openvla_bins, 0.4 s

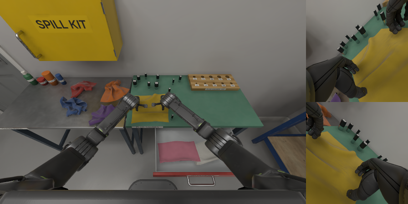R 66 23 794, -1 61 79, 0 -79 61, 47, tips 13 10 104, 17 69 106, 3 69 105, -11 70 103, -23 68 93. L -105 29 793, -1 61 79, 0 79 -61, 46, tips 13 -10 104, 18 -69 106, 3 -69 105, -11 -69 102, -23 -71 92. Base. Head 0 52. Camera 1496, 0 -61 -79

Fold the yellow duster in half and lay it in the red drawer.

128 129 131 118 128 128 124 128 129 127 129 126 128 128 126 128 128 128 128 128 126 128 128 129 132 117 128 128 128 128 129 128 128 130 127 128 130 128 128 128 128 128 128 128 128 128 128 128 128
